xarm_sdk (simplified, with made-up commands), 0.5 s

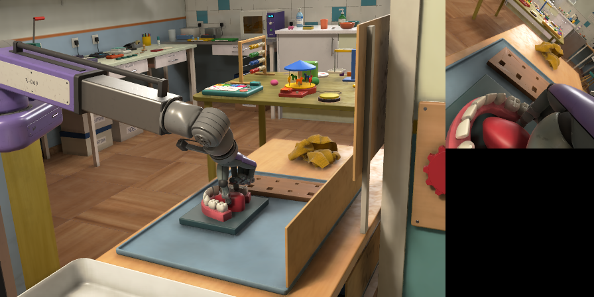R 697 -193 59, 0 0 -100, 41 91 0, 14, tips 14 20 122, 15 68 123, 7 32 70, -8 28 64, -17 31 56. Base. Camera 786 -1348 539, -9 95 -30, 100 8 -5
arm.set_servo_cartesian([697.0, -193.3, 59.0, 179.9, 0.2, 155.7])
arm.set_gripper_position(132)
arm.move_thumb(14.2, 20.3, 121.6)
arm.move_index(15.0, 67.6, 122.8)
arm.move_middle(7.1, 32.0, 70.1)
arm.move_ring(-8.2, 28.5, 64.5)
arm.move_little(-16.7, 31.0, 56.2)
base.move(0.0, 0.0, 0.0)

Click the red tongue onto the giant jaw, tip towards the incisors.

arm.set_servo_cartesian([696.3, -192.6, 50.1, 179.8, 0.1, 155.7])
arm.set_gripper_position(0)
arm.move_thumb(20.2, 61.2, 103.7)
arm.move_index(22.4, 26.5, 104.9)
arm.move_middle(7.0, 32.0, 70.7)
arm.move_ring(-8.2, 28.4, 63.3)
arm.move_little(-16.0, 30.9, 57.0)
base.move(0.1, -0.1, 0.0)
